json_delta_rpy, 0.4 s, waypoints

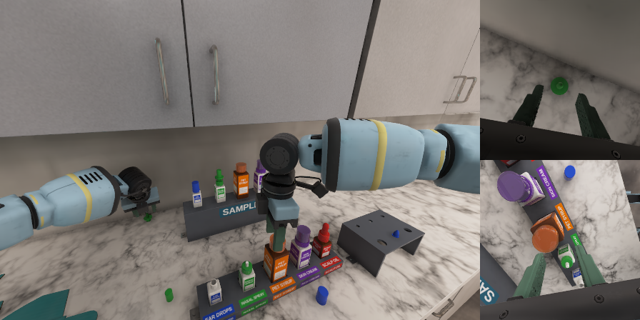R 493 -81 173, -1 0 -100, -99 -12 1, 44. L 728 377 63, 43 25 -87, 52 -85 1, 48. Base. Camera 197 0 474, 94 0 -34, 0 -100 0

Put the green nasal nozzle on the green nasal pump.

{"left": {"position": {"x": 20.7, "y": 12.9, "z": -47.7}}, "base": {"forward": 0.0, "left": -0.2, "turn_left": 0.0}}
